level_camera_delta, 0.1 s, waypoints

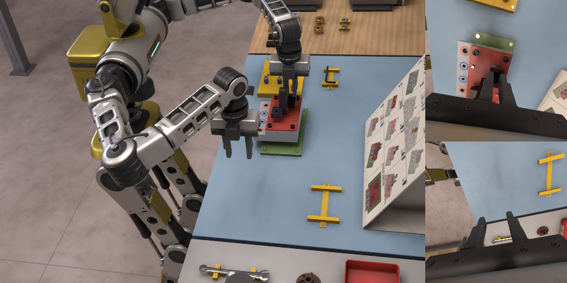R -48 938 1046, 0 100 0, 98 0 -21, 40. L 110 1013 1376, 0 100 1, 98 0 -22, 12. Base. Camera 2017, -8 65 76, 99 12 0

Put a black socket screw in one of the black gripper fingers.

R500499500 L504500498500562500489 B500500500
